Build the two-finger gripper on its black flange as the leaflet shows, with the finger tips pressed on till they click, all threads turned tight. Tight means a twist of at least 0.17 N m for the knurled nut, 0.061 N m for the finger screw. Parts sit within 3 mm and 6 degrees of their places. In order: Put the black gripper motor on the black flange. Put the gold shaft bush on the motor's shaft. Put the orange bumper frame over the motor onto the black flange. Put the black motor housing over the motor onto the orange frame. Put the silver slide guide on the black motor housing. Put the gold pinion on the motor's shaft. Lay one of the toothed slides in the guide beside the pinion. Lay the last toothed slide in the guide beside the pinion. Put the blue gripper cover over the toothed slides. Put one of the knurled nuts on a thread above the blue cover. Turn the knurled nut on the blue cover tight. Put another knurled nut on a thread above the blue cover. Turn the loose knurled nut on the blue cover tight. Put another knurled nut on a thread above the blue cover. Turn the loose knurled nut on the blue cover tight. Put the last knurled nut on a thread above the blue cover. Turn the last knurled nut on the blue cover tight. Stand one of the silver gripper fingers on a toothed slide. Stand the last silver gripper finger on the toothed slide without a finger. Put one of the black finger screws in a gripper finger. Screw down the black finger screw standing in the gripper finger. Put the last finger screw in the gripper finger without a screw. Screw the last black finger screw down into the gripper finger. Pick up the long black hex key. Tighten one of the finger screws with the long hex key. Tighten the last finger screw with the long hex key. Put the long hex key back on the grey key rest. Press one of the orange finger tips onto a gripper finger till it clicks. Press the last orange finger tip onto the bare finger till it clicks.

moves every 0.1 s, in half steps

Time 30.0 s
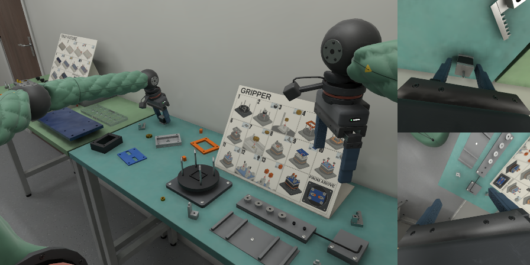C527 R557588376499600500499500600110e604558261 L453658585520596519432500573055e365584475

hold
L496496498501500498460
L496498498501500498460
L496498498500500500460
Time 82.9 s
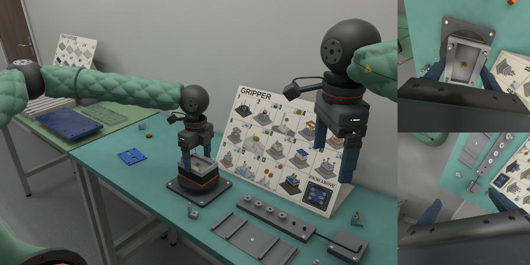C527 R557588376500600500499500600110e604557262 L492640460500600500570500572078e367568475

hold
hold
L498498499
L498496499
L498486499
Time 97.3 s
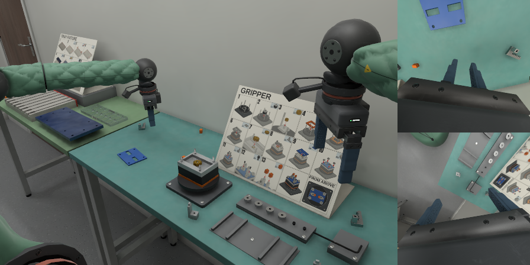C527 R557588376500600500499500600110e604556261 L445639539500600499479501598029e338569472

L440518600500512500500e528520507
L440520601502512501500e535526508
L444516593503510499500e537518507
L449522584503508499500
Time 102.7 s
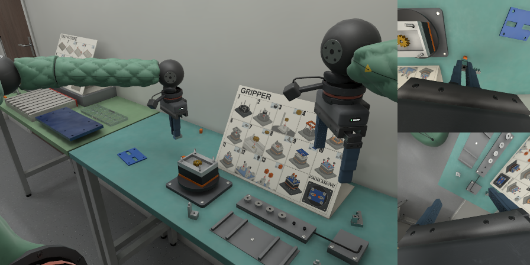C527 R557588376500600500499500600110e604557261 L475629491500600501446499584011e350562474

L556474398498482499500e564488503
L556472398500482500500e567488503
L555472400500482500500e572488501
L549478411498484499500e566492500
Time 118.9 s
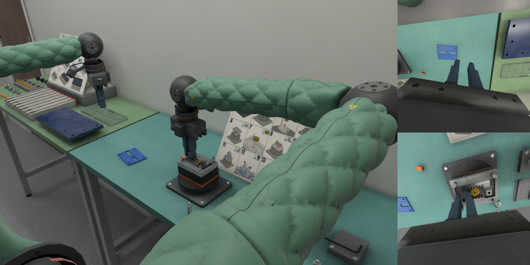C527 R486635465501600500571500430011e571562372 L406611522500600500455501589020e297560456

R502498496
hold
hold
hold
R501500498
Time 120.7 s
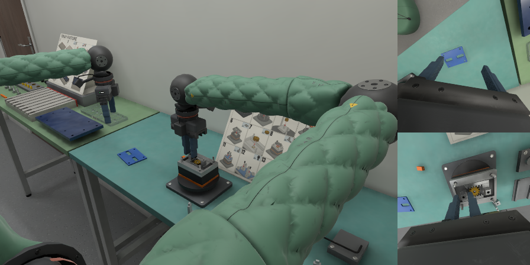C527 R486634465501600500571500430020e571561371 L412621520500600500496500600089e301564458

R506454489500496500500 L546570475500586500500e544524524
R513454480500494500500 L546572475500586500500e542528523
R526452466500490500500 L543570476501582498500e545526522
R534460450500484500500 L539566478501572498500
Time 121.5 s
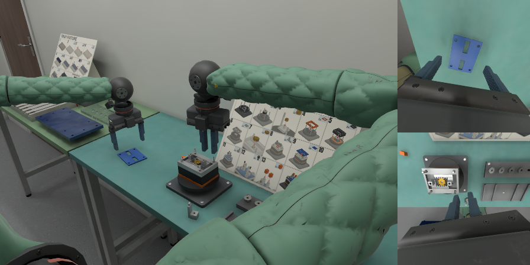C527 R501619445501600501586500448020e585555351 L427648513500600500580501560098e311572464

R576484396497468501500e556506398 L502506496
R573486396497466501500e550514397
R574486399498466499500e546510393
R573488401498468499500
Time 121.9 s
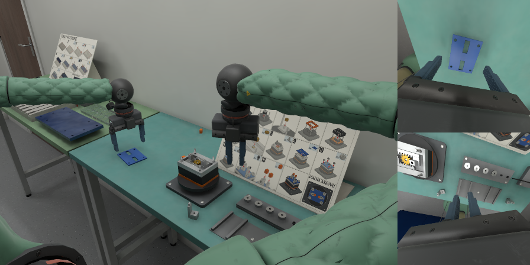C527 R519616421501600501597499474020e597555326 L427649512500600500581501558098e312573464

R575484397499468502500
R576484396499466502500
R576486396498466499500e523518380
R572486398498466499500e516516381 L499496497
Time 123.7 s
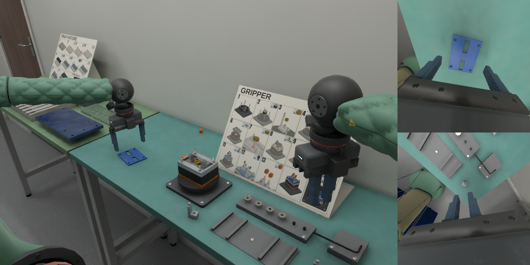C527 R554611375500600500596500526020e605564260 L428649512500600500581501558098e312573464

hold
L498496499
hold
hold
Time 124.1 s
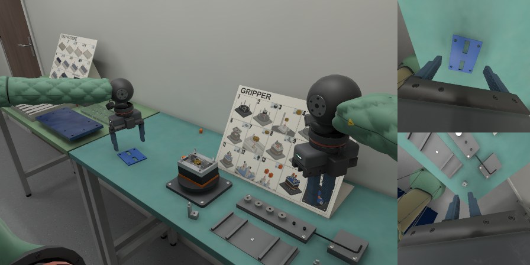C527 R553611375500600500596500526020e605564260 L427649513500600500581501558098e312573464

L499514497
L499530497
L496542498
R498498499 L496544498
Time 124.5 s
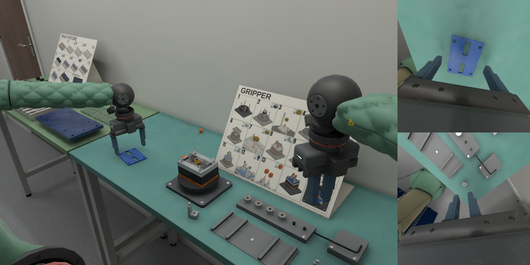C527 R553611375500600500596500526020e605564260 L427654512500600499581501558098e312576464

L499538497
L499526497501500498500
L499512497
hold
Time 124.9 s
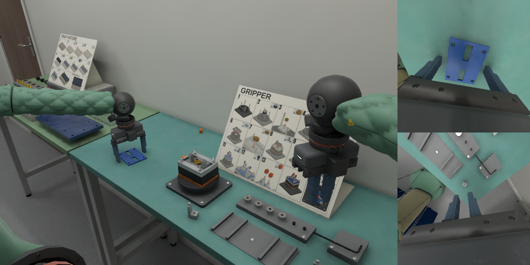C527 R553611375500600500596500526020e605564260 L427661512500600500581500558098e312578464

hold
L498498499500500500460
L498498499500500500460
L498498499500500500460
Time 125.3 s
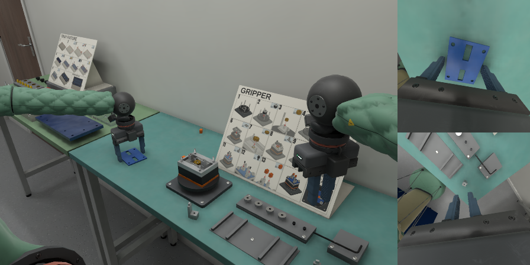C527 R553611375500600500596500526020e605564260 L427661512500600500581500558077e313578465

L498496499500500500460
L498496499500500500490
L498496499500500500490
L498496499500500500490
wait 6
L499490497
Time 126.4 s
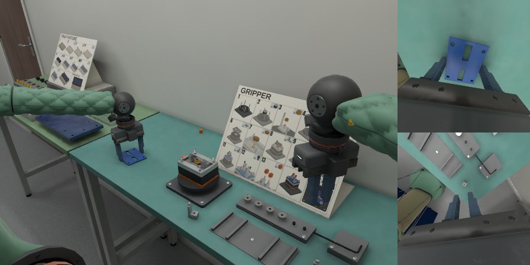C527 R553611375500600500596500526020e605564260 L427661512500600499581501558077e313578465

L499482497e511490506
Re502496508 L498470499
L501462498
L507454492
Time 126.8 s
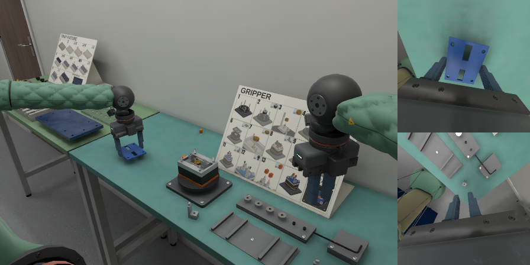C527 R553611375500600500596500526020e605563260 L427655512500600500581500558077e312574464

L514454483
L531450473500498500500
L544452462500496500500
L560456449500496500500
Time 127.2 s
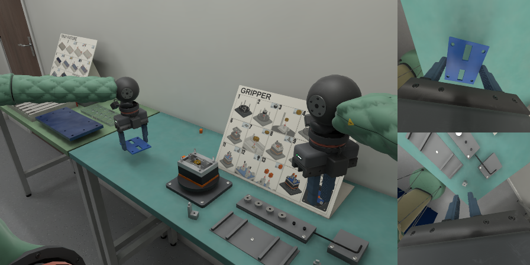C527 R553611375500600500596500526020e605564260 L435645506500600500580500560077e315572466

L571460438500494500500
L579462432500494500500e570486523
L584462427500492500500e574486523
L586460427500492500500e581486522
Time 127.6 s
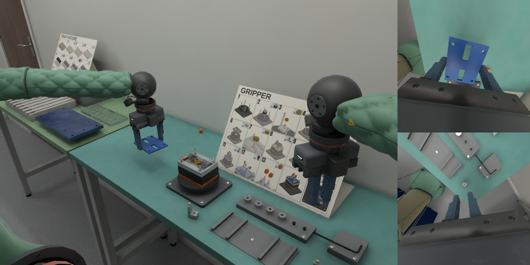C527 R554611375500600500596500526020e605563260 L453637492500600500577500564077e327568469

L584462426500494500500e581484519
L584464426500494500500e586488518
L584462427498492499500e590488515
L586462427499494497500e593488513
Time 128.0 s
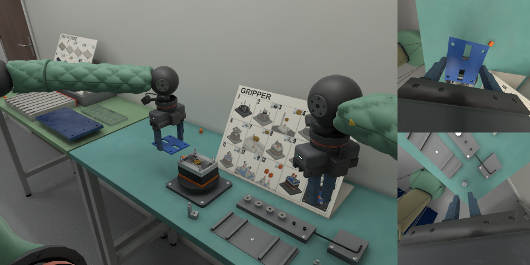C527 R554611375500600500596500526020e605563260 L472630476500600500573501568077e344564473

L581464428501494498500e591486509
L573470433500494500500e590490506
L562480445500494500500e580494503
L546494459e561500502
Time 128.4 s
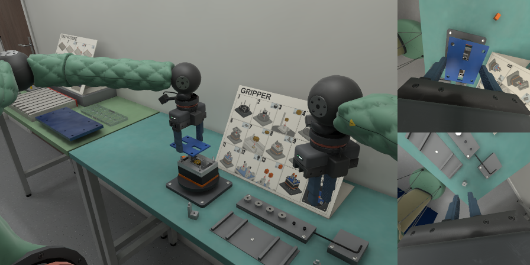C527 R554611375500600500596500526020e605563260 L488625463499600500570500571077e360561474

L533504470499498497500
L517512482
L505518491500498500500
L499516497
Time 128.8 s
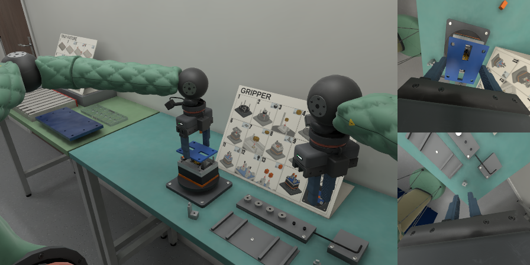C527 R553611375500600500596500526020e605563261 L491629460500600500569500572077e366562475

L498512499
hold
hold
hold
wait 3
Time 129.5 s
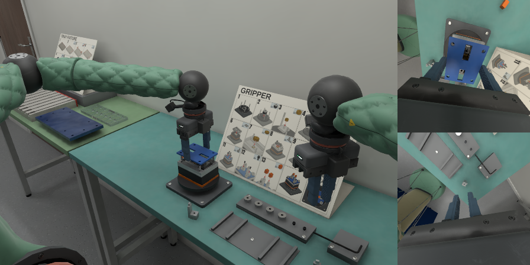C527 R554611375500600500596500526020e605563260 L492630460500600500570500572077e366563475

hold
hold
L497498501
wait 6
L496502498
L496508498
L496510498
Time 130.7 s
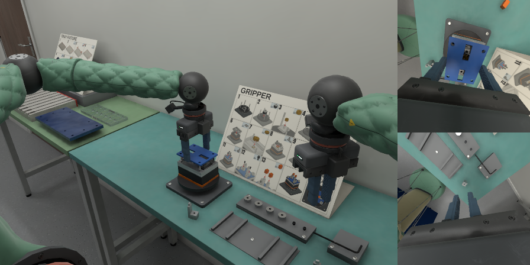C527 R554611375500600500596500526020e605563260 L491631460500600500570500572077e366564475

L498506499
L498504499
hold
hold
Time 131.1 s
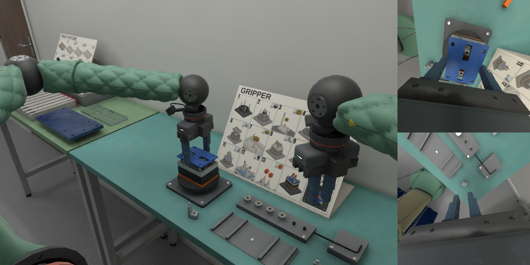C527 R554611375500600500596500526020e605563260 L492633460500600500570500572077e366565475

L496496498
L496498498
hold
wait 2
L498508499
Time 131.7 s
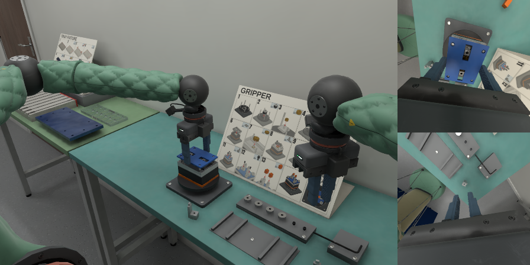C527 R554611375500600500596500526020e605563260 L491633460500600500570500572077e366565475

L498518499
L496518500
L497510501
L498504499
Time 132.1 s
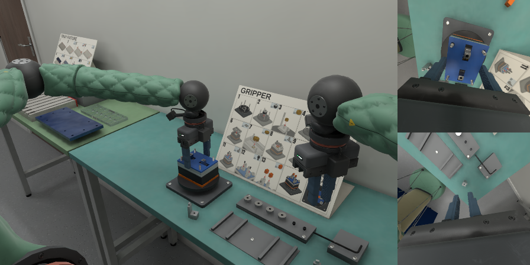C527 R554611375500600500596500526020e605563260 L492637460500600500570500572077e366567475

hold
L496498498
hold
R497498501500498500514 L498498499500500500511
R492502510501494498500
R486510522501490498500
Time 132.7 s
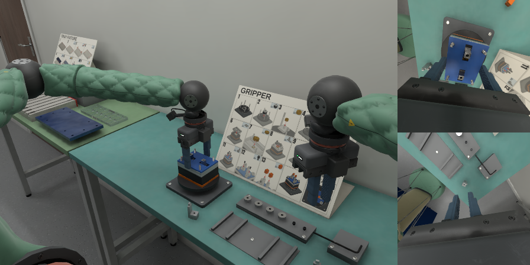C527 R553611376500600500596500528031e605563261 L492637460500600500570500572078e367567475

R479520539500482500500 L496488500e504496500
R475528553500476500500 L496476500e507490499
R468538567500470500500 L495462502e503486499
R462544577502464501500 L492454502500498500500e498484499
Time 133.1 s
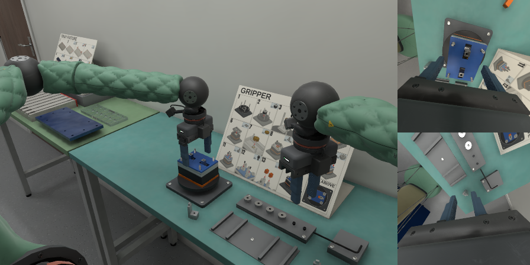C527 R548618387500600500590500544034e606563276 L491633460500600500570500572088e366564475

R459548587502462501500 L480446512500494500500e489484499
R457548586500460500500 L465446522500488500500e469484499
R456550588501458498500 L445452538500482500500e454486497
R456548588503460499500 L431464546500478500500e443492496
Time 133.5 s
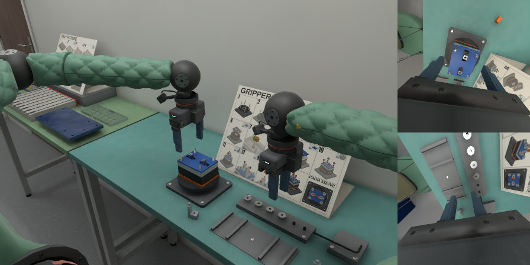C527 R541628404500600499575501566034e605565299 L486624464500600500565500576088e358559474

R458550589502460501500 L417474559500472500500e426496493
R460548585502462501500 L406482567500468500500e418506491
R464548578503464499500 L400484570500464500500e415506488
R468544567501468498500 L399484572500464500500e419508485
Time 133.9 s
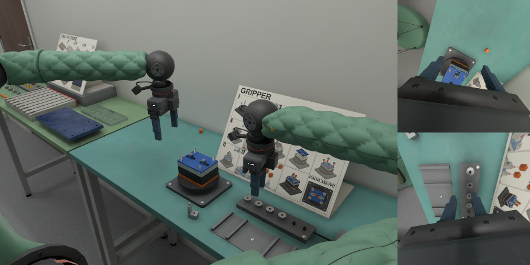C527 R531641425500600500550500587034e601569320 L465619479500600500544500590088e339558472

R476538551500476500500 L399482572500464500500e423506483
R482528536502484501500 L401484571500466500500e428506481
R489520519503490499500 L402484569502466501500e435506480
R495512509503494499500 L402484569502466501500e438510480
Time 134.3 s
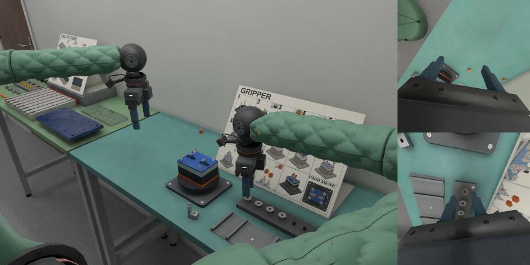C527 R527648433500600500537500593034e597572330 L443616495500600500518500598088e319559466

R499504502 L402482569500466500500e447506480
L402484569500466500500
L405484569502466501500
L410484567501468503500
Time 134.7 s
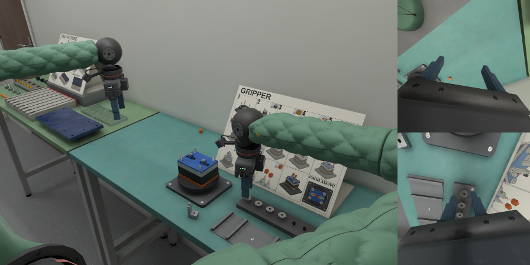C527 R527649434500600501536499593034e597573331 L422613510501600500493500600088e305560460

L421486557499472502500e475504488
L437488543500476500500e484498491
L456490530502484501500
L468492521502488501500
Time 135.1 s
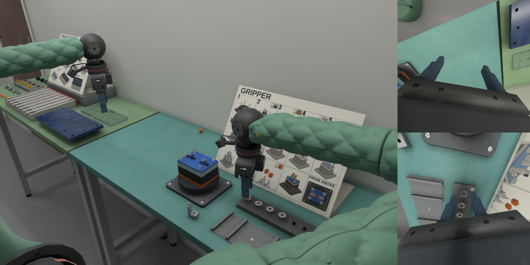C527 R527649434500600501536499593034e597573330 L408611520500600499476501597088e298561456

L485492510
hold
hold
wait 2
L502496496
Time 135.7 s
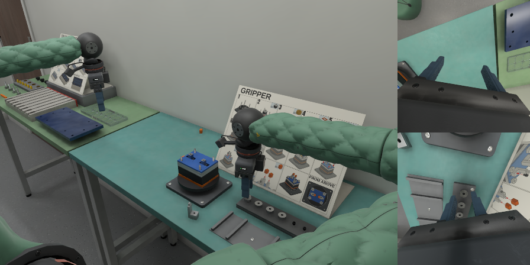C527 R527649434500600501536499593034e597573330 L405611523500600500473500596088e297561456

R502498496 L506496494
hold
hold
hold
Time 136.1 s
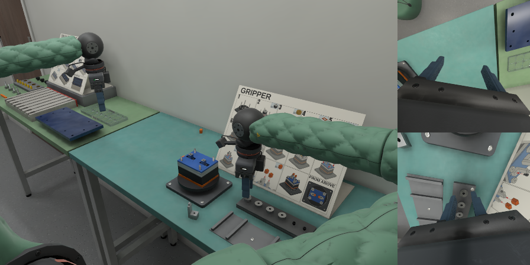C527 R527649434500600501536499593034e597573330 L406611522500600500473500596088e297561456

R502514496500502500500
R502528496
R502534496 L502496496
R502526496
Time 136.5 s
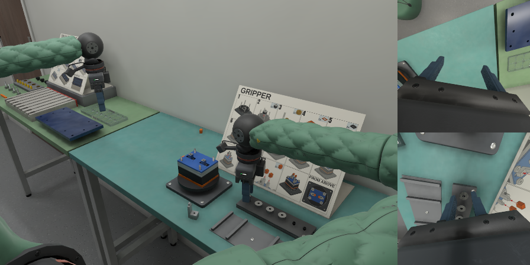C527 R527654434500600500537500593034e597576330 L406611522500600500473500596088e297561456

R502514496
hold
hold
R499498497500500500466
hold
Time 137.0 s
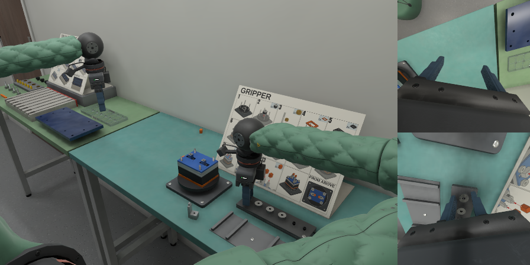C527 R527656434500600500537500593034e597577331 L406611522500600500473500596088e297561456

hold
hold
hold
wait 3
R501488498
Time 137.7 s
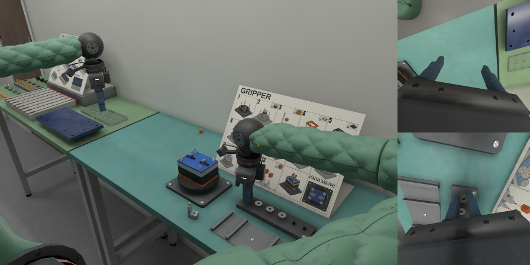C527 R527656434500600500537500593019e597577331 L406611522500600500473500596088e297561456

R501476498
R502462496
R499450497
R495438502500496500500
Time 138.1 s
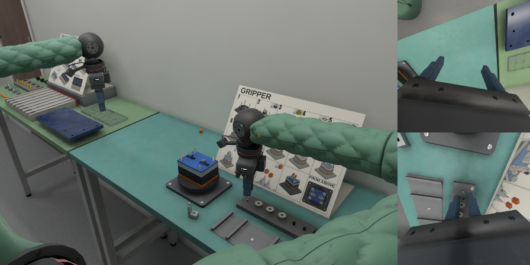C527 R527648434500600500537500593019e598574330 L406611522500600500473500596088e297561456

R488432505500490500500
R473434512500478500500
R459440521500466500500
R441446532500450500500e468476567
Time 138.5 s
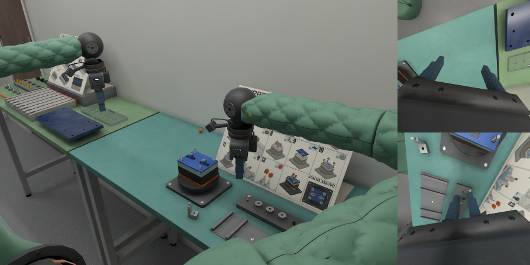C527 R520634438500600500518500598019e595568334 L406611522500600500473500596088e297561456

R428452540500438500500e461478579 Le516498509
R412458547500428500500e452486592
R404460554500422500500e442488601
R403464552500420500500
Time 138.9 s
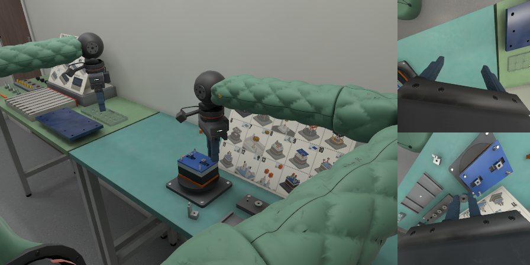C527 R504627447500600500470500596019e586563352 L406611522500600500473500596088e297560456

R406462551502420501500
R416472545502430501500
R426482539500438500500
R445494529500452500500
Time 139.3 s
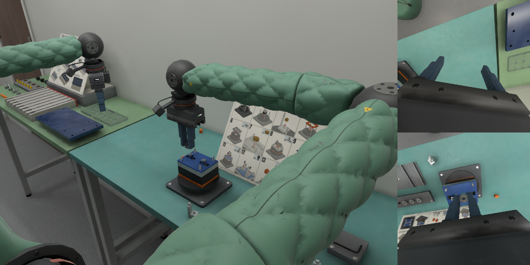C527 R483621459500600500423501563019e574562368 L406611522500600500473500596088e297560456

R459504521502464501500
R478512511502480501500
R490516501e486512517
R496516498500498500500
